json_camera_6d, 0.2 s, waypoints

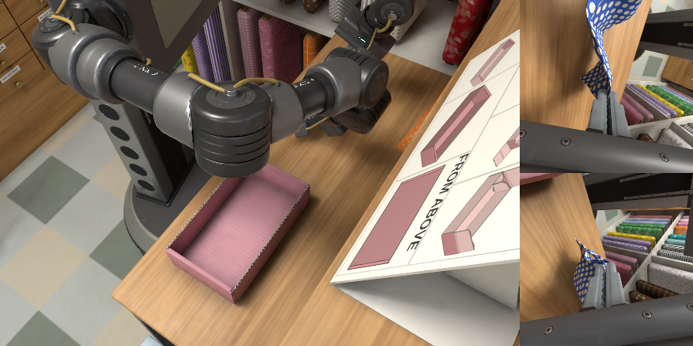R 84 -134 994, -42 -10 90, -60 -71 -36, 3. L 183 -243 1060, -30 35 88, -77 -63 -1, 3. Base. Camera 887, -8 -56 -83
{"right": {"position": [0.084, -0.134, 0.994], "rotation": [-0.679, 0.695, -0.236, -0.603, -0.711, -0.362], "gripper": 0.003}, "left": {"position": [0.183, -0.243, 1.060], "rotation": [-0.556, 0.688, -0.467, -0.774, -0.633, -0.011], "gripper": 0.003}, "base": [0.000, 0.000, 0.000]}

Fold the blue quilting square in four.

{"right": {"position": [0.084, -0.134, 0.993], "rotation": [-0.678, 0.696, -0.236, -0.604, -0.711, -0.360], "gripper": 0.001}, "left": {"position": [0.183, -0.242, 1.060], "rotation": [-0.556, 0.689, -0.466, -0.774, -0.633, -0.013], "gripper": 0.001}, "base": [0.000, 0.000, 0.000]}
